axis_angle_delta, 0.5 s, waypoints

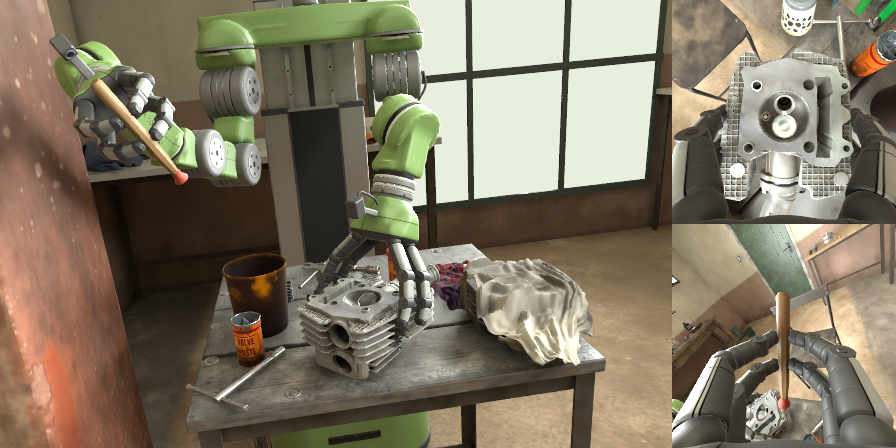R 734 -256 353, 87 42 -26, 25 -83 -50, 7, tips 18 -12 146, 18 11 146, -18 11 145, -18 -12 145. L 691 -2 80, 29 -32 -90, -74 -67 0, 126, tips 19 77 144, 18 -66 147, -18 -71 145, -18 78 142. Base. Camera 1329 -98 398, -95 9 -29, 12 99 -9

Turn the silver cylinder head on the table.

right position: 0.0 0.0 0.1; rotation: -0.69 -0.70 0.20 0.4; gripper: 0.0; thumb: 0.0 2.4 -1.3; index: 0.0 -3.6 -2.3; middle: 0.0 -3.4 -2.2; ring: 0.1 3.7 -2.5
left position: 0.2 -0.4 -0.2; rotation: -0.01 -0.03 -1.00 15.3; gripper: 11.2; thumb: 0.0 -2.9 0.6; index: 0.0 5.1 0.0; middle: 0.0 3.6 0.7; ring: 0.0 -3.6 0.9
base: 0.0 0.0 0.0
